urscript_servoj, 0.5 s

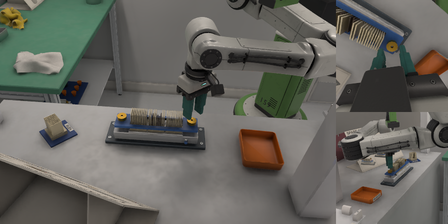R joints -89 83 88 116 -85 -95 58, 652 197 113, -1 0 -100, -100 -10 0, 33. Torso joints 379. Base. Camera 1037 653 608, -42 -64 -65, -85 52 4
servoj([-1.5588, 1.4529, 1.5310, 2.0311, -1.4834, -1.6636, 1.0068])
rq_move(166)
set_torso([0.379])
set_base([0.000, 0.000, 0.0000])

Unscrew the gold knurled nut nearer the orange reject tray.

servoj([-1.5616, 1.4614, 1.5335, 2.0294, -1.4928, -1.6521, 2.1915])
